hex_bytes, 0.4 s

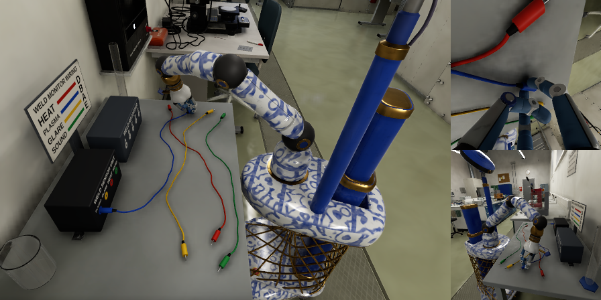R -117 632 994, 30 91 28, 66 -41 63, 19, tips 0 28 102, 12 4 147, -12 3 147. Base. Camera 650, 5 65 76, 100 -7 0

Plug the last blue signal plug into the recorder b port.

7F985473180A8936CCF84800800800800800800800800800800800800
